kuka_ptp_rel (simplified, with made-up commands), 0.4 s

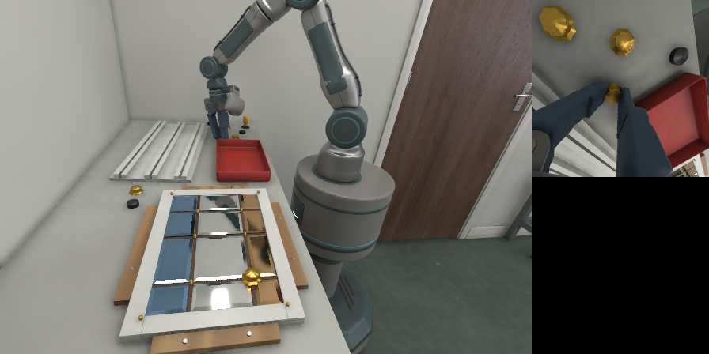R joints 29 23 113 5 56 -75, 421 -192 25, -14 17 -98, -66 72 22, 23. Torso joints 44. Base. Camera 440 808 405, -17 -86 -48, -99 15 8

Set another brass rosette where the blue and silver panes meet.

PTP_REL {A1 -5.22, A2 -4.18, A3 -1.11, A4 -2.90, A5 6.00, A6 -7.35}
GRIP(18.8)
